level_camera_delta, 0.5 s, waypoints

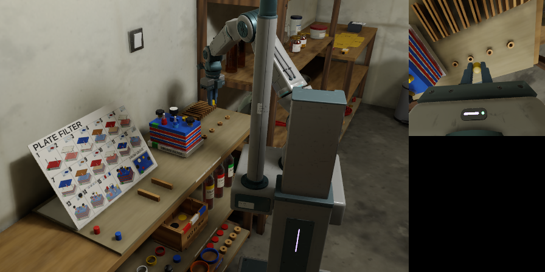R 36 685 1582, 0 100 1, 70 0 71, 18. Base. Camera 833, 0 48 88, 100 0 0

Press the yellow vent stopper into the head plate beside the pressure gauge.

R410473385499500500483 B500500500
